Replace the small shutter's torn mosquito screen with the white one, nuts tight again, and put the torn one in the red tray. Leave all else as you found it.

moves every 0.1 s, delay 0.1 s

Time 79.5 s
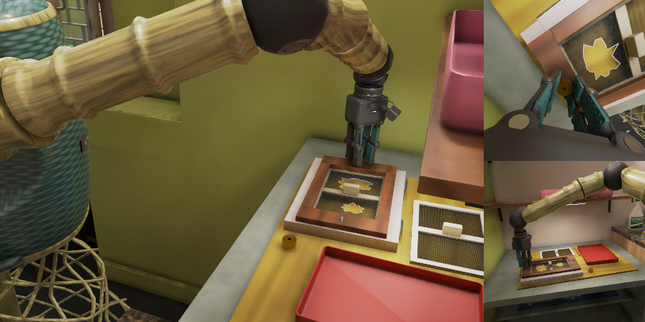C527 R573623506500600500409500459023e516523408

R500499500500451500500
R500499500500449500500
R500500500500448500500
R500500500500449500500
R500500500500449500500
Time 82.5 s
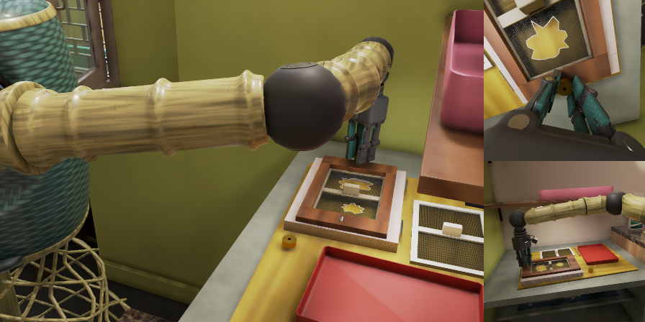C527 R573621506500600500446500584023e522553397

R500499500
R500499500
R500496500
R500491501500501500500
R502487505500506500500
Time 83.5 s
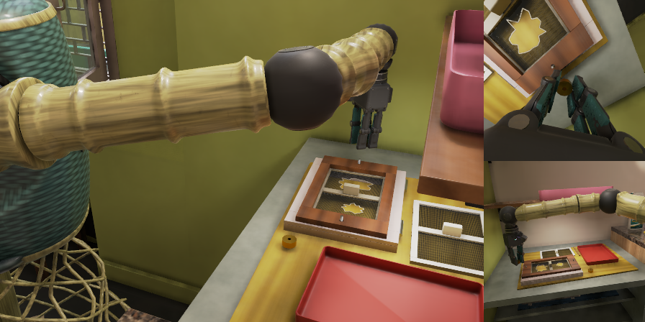C527 R578616519499600500489500599023e523550412

R511514530500530499500
R507526520500520499500
R504533509500510499500
R501533503
R499526501
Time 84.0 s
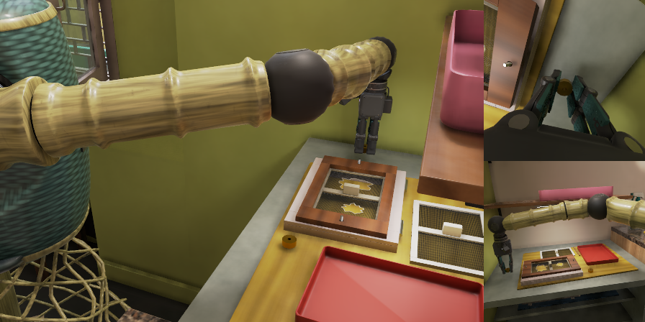C527 R582628528500600499521501598023e523554424

R499518501501500500519
R500508500
R499502499500500500500
hold
R500500500
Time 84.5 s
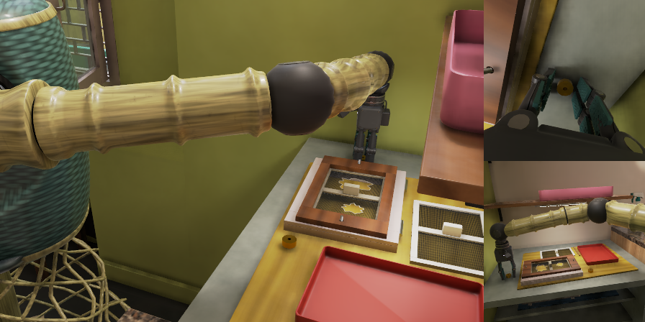C527 R581634528500600500521500598042e523559424

hold
R500500499
hold
hold
R500485500
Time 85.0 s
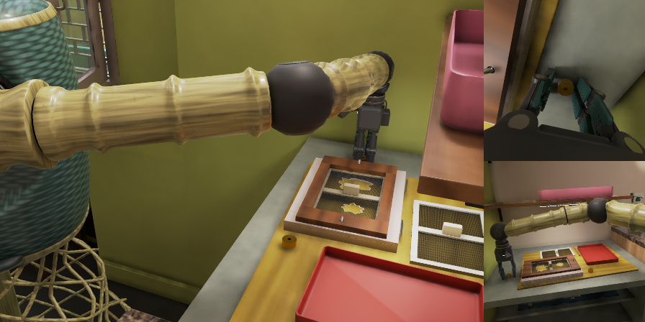C527 R581634528500600500521500598042e523559424

R500470500
R500461500
R499463499500501500503
R497472493503507500500
R494481486507513501506
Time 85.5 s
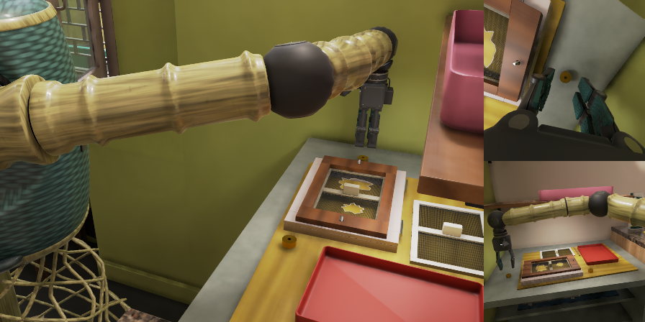C527 R581618528500600501523499597045e523551423

R492491476511519501500
R490497472513524501505
R489499470514527501500
R488499469515528502504
R488499467515527503500
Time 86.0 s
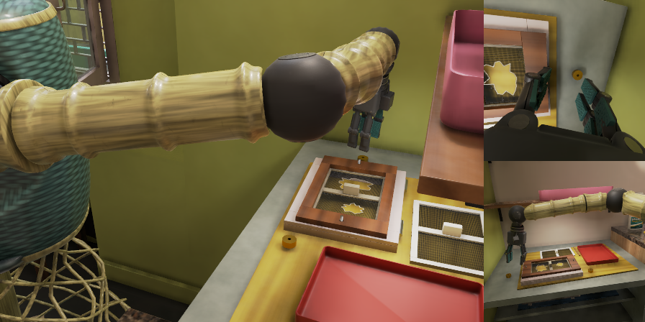C527 R576615514504598522560480578060e522549397

R488500466515527504503
R488501466516527506500
R488501467517526507500
R488501467517525508500e479518445
R488502467517524509500
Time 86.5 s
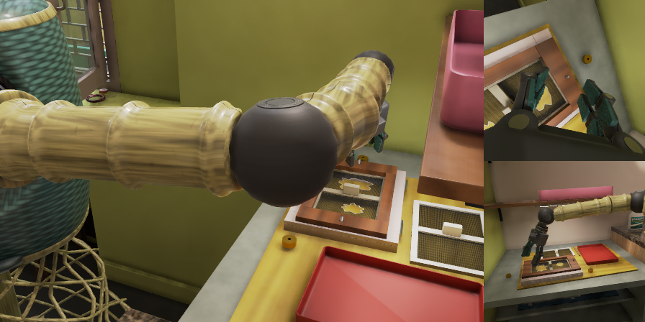C527 R569615496512588546591472531064e513553364

R488502468518523510500
R488502468518522511500
R489502469518522511500
R489502470517521511500
R491502475515517509500
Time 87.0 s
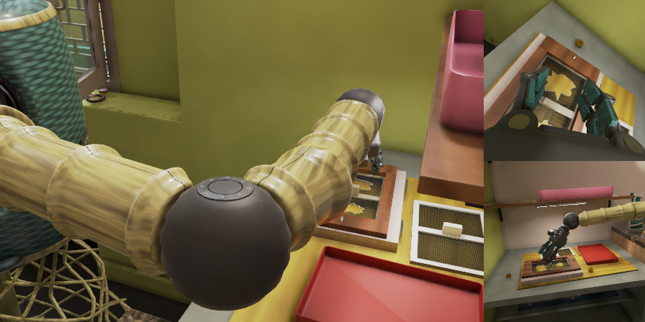C527 R563616479521573565598488482064e499562337

R493501481511513507500
R496501491506507504500
hold
R500500501
hold
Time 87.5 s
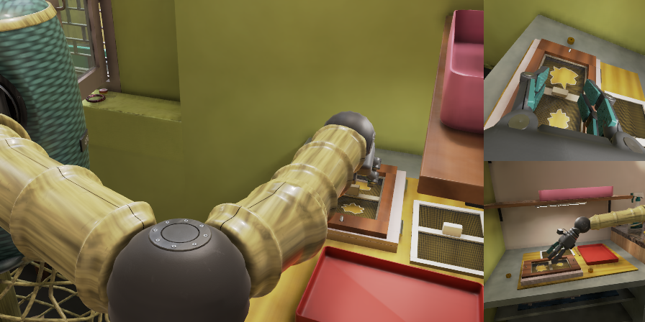C527 R561616473526565571594500466064e490566325

R500501501500500500496
R501508506
R501515511
R501517510
R500514505
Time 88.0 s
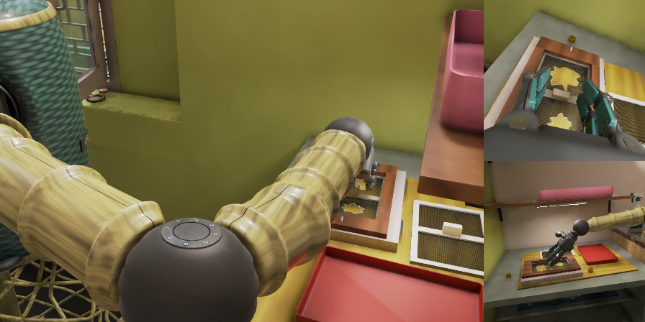C527 R561620475525565571594500466060e491567327

R499508501
R500503501
R500500501
R500500501499500500460
R499500500499500500460
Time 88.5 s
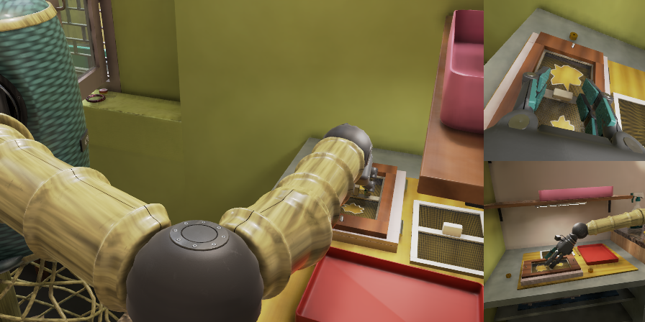C527 R561623476525565571594500466060e492569328

R499500500500500500460
R500500499500500500460
R500499500500500500490
R500499500500500500490
R500500501500500500490
hold
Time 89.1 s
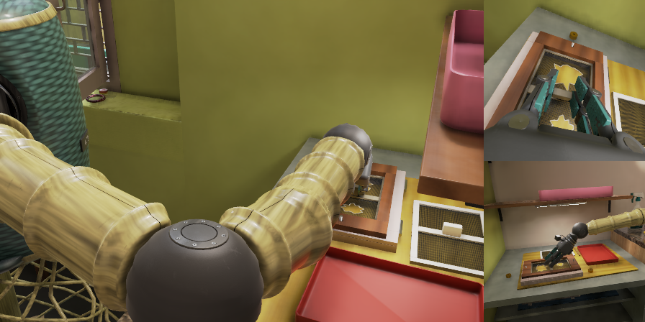C527 R561623476526566571594500466033e492568328

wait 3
R499492500
R499485500
R500479500e499496499
R500479500e498495498
R500481500
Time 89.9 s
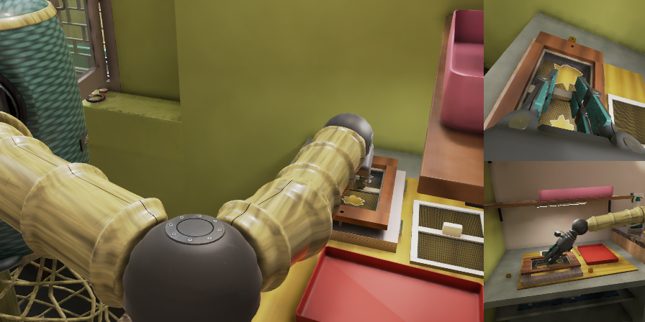C527 R561617476525566571594500466033e492567328

R499485500
R500489501
hold
hold
hold
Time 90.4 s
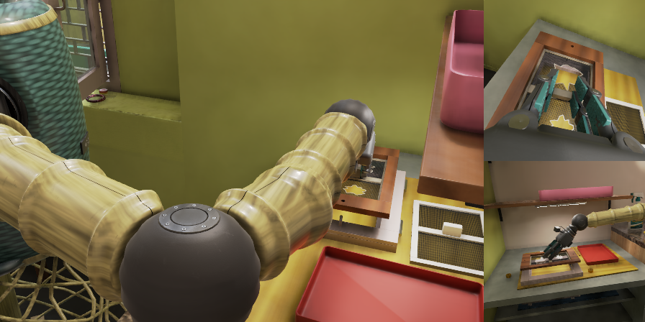C527 R561612476525566571594500466033e492564328

hold
R500498494500503500500
R500499488500507500500
R500498485500509500500
R499499485500509500500
R500500481500511500500
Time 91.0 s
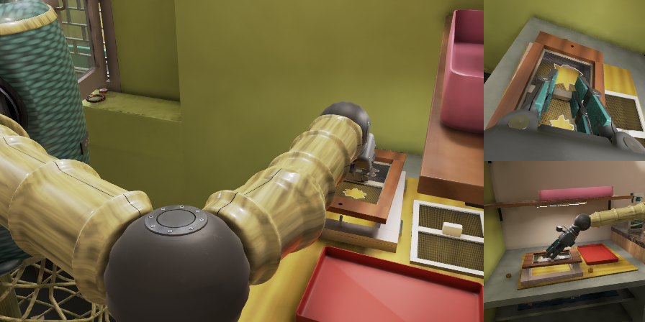C527 R562612471531566568591500458033e489563325

R500499474500515500500
R500498469500517500500
R500499467500518500500
R500499467500519500500e482506484
R500499467500519500500e483508485
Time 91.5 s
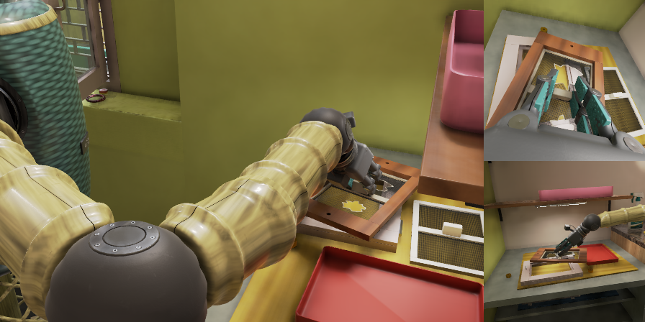C527 R562612457549566557576500435033e480562317

R500499467500519500500e484508486
R500499467500519500500
R500499467500519500500
R499499467500519500500
R499499467499519500500
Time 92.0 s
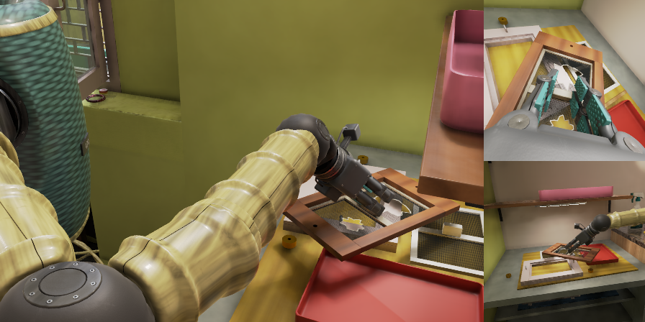C527 R562612437567565535545501411033e471565308

R499499467499519500500
R500499467500519500500
R500499467500519500500
R499500467499519500500e495504496
R499500467499519500500
